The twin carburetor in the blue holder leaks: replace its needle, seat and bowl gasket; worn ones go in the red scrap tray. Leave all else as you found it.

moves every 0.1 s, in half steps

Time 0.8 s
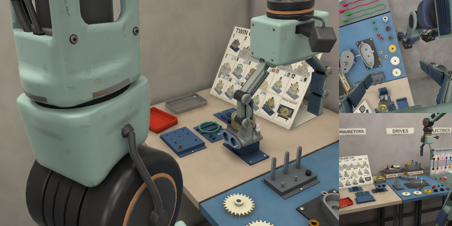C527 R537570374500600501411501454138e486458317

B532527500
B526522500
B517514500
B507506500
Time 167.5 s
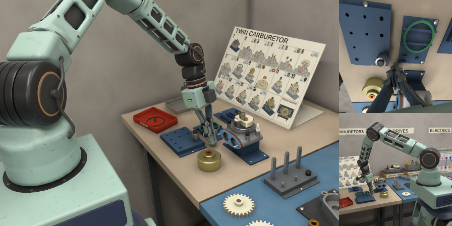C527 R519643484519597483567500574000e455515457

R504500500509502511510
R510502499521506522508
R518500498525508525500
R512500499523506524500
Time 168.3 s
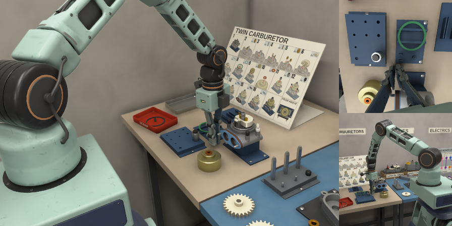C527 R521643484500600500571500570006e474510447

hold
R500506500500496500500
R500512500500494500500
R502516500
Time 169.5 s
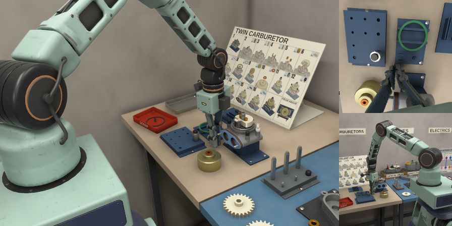C527 R522645484501600501569499573004e475511447

hold
hold
hold
hold
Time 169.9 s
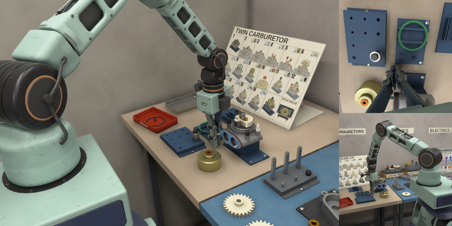C527 R522645484500600501569499572000e475511447

hold
R498512498498500500500
hold
R498516498
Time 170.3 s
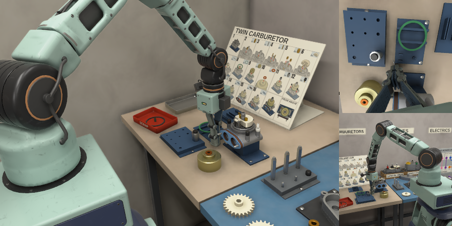C527 R522645484501600501569499572000e475511447

hold
R498512498
R498506498
R498500498
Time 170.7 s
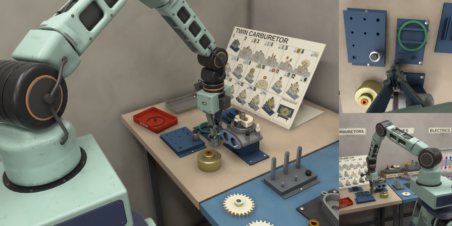C527 R522645484501600500569499572000e475511447

R498494498
R498492498493500495510
R500492500484500484509
R498496502477500476500
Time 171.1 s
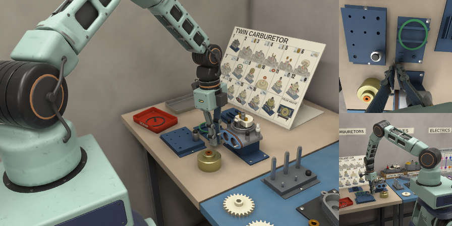C527 R522643484508599493569500573008e469511450

R498496504473500473500
R500496502473500473500
R500498502474500471500
R500498502474500471500
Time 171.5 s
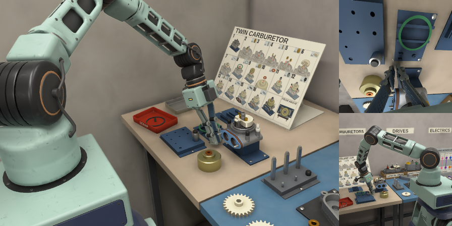C527 R521643484528592474569500572008e452520460

R500498502473500473500
R500498502479500478500
hold
hold
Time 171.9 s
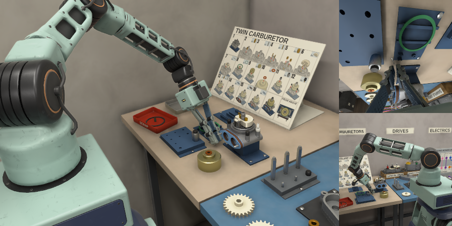C527 R521642485539585463569500572008e442530464

hold
hold
hold
R496504502
R493508505
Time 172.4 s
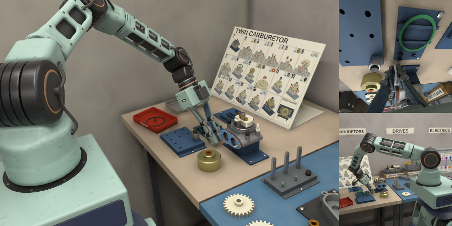C527 R521642485538585464569500572008e442531464

R493512505
R496514502
R498516500
R500518500
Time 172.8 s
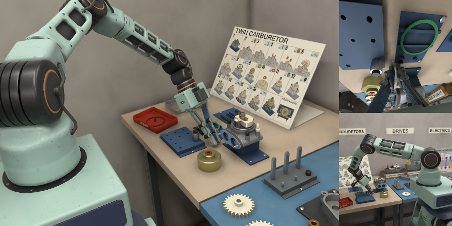C527 R520644486539585464569499572008e441532465

hold
hold
hold
R500518500500500502495
hold
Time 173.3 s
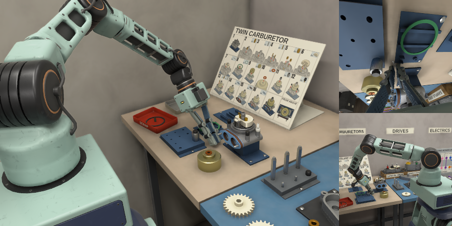C527 R520644486539585463569500572008e441533465

hold
hold
hold
hold
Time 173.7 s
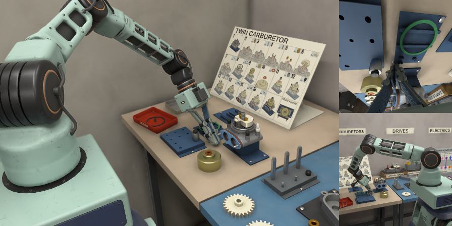C527 R520644486539585464569499572000e441533465

hold
hold
R496514498
R496510498
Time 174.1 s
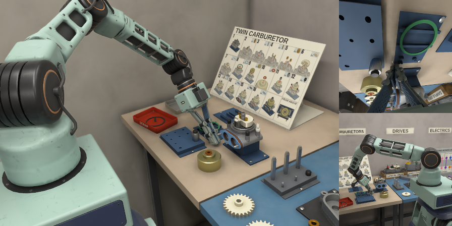C527 R520644486539585464569499572000e441533465

R496506498
R496504496
R498500498
R500496500
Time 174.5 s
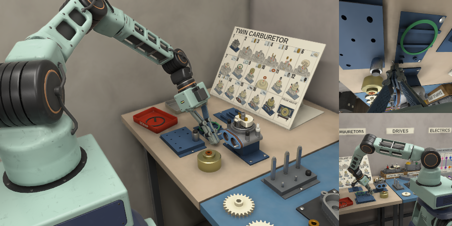C527 R520644486538585464569500572000e441532465

hold
hold
hold
hold
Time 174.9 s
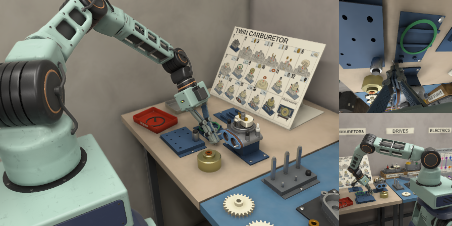C527 R520643486538585464569500572000e441531464

R502498498500492500508
R504498498500486500500
hold
hold
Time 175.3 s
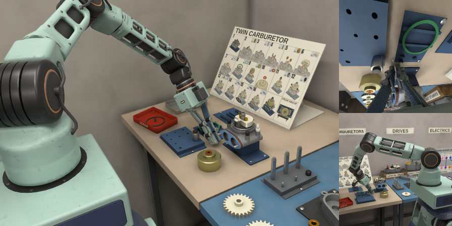C527 R520643485540585466565500576006e440530464

hold
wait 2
R500506500
R500512500
R500516500
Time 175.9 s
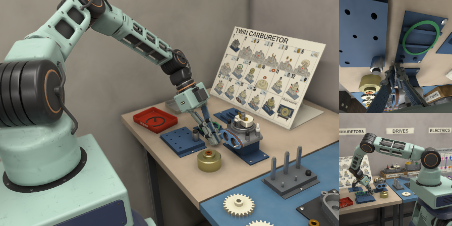C527 R521644485540585466565500576006e440531464

R500518500
R500524498
R500528498
R500530498
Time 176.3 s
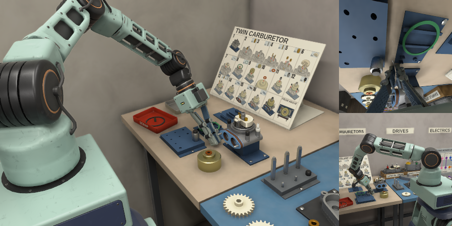C527 R520644485541585466565499576006e440531465

hold
hold
R500530498500500502495
hold
hold
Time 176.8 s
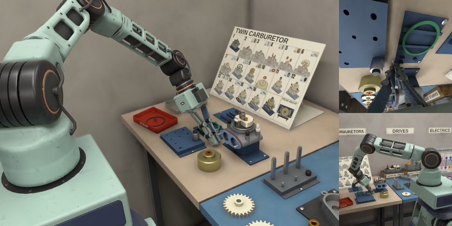C527 R521644486541584466564499576002e440532465

hold
hold
hold
hold
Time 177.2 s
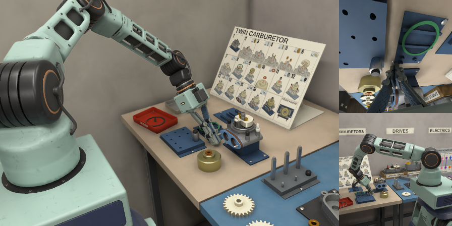C527 R521644486541584466564499576000e440532465

hold
R500530496508500513500
R501530494517500524500
R501532492524500530500
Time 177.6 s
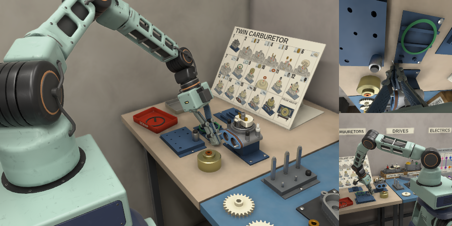C527 R521644485532591474564499577000e446526463

R501532494521500528500
R499530494512502517500
R498530496
hold
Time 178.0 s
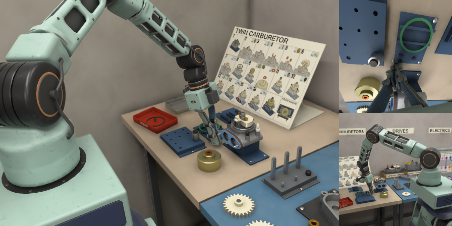C527 R522644485523596482565499576000e455519458

hold
R496530496498500502510
hold
R496524498
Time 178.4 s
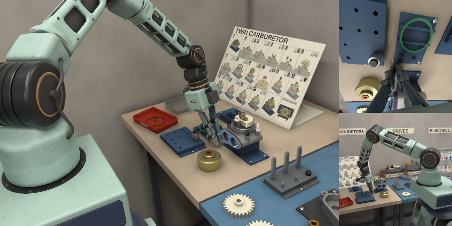C527 R522644485523596482564499576011e456519458

R496516498
R496506496498500500492
R498496498
R498492498494506497500
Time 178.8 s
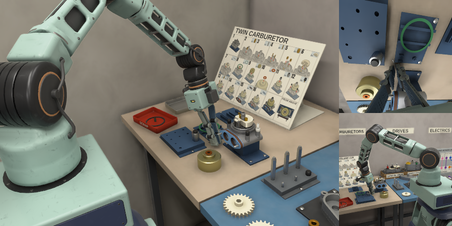C527 R522644485523595481565500576008e455518458

R498492500486520485500
R494498503479526478500
R493498505475522477500
R496500504475514477500
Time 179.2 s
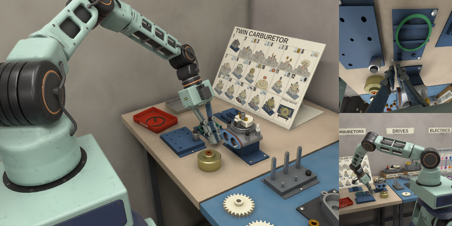C527 R521643485532587462576500564008e446529463

R496500504475506479500
R496502504475502479500
R497502506475500479500
R496502504480500484500
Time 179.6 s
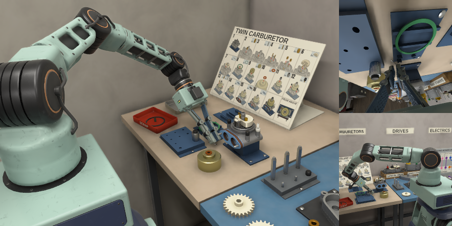C527 R520643486544573447578500563008e441545466

hold
hold
hold
hold
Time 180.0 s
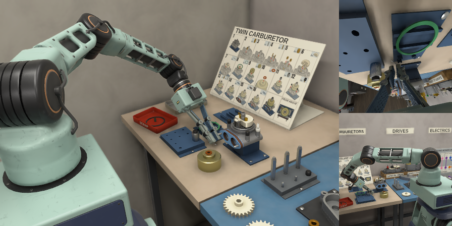C527 R519643486545571445578500563008e441549466

R504502502
R506504501500498500500
R504508500
R500510500
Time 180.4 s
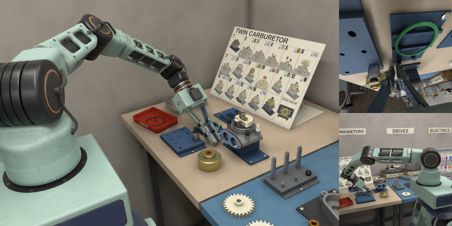C527 R520644487545571446577500564008e441549466

R498508498
R496504496
R493502495
R493504495
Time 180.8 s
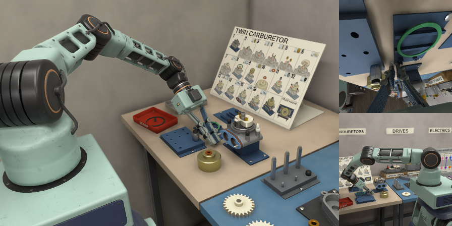C527 R519644486545571446577499564008e440549466

R496508498
R498512500
R498514500498500502497
hold
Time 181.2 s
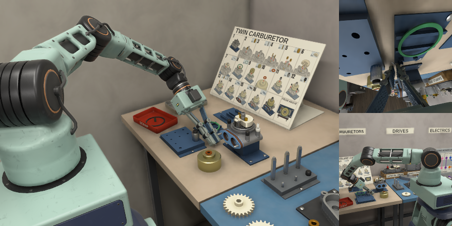C527 R519644486546570445577500564008e441550466

hold
hold
hold
hold
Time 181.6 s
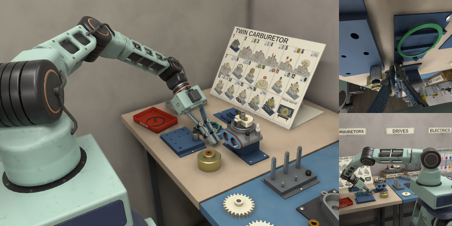C527 R520644486546570445577500564002e441550466

hold
R496512498
hold
hold
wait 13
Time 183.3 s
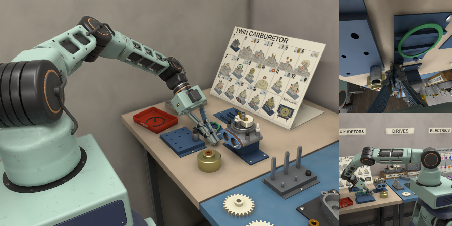C527 R520644486546570445577500564001e441550466

hold
hold
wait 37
R498508498
R498502498
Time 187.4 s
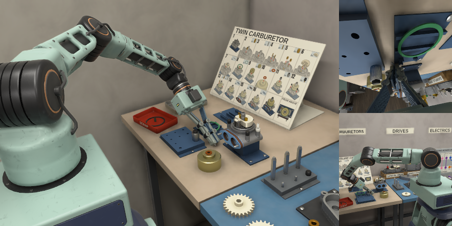C527 R519644486546570445577500564001e441550466

R500498500
R502498500
R502496500
hold
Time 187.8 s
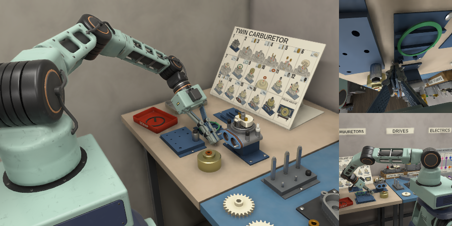C527 R519644486545571445577501564000e441549466

hold
hold
R502498500511500509500
R502498498522498520500
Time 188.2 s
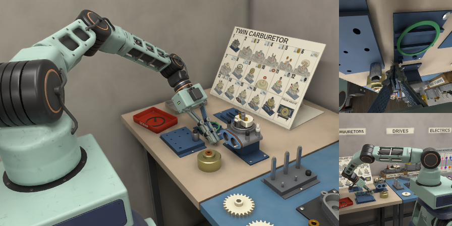C527 R520643486542575449577500564000e441546466

R502496496529498523500
R500498496527496523500
R500498498527496523500
R502498498527496523500
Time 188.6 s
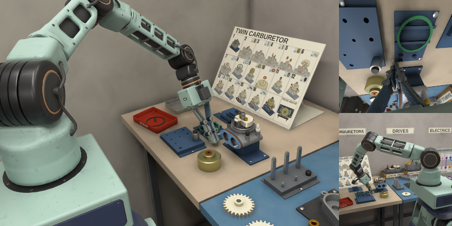C527 R520643485529590467575500566000e446529463

R504500498527496523500
R502502498525494523500
R502502498525492523500
R502502498525492525500
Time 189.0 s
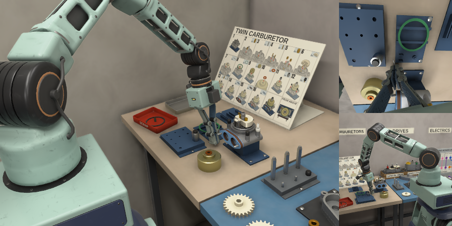C527 R521643485513598486571500570000e458516457

R504502498525494525500
R504502498523494524500
R502502498514496515500
hold
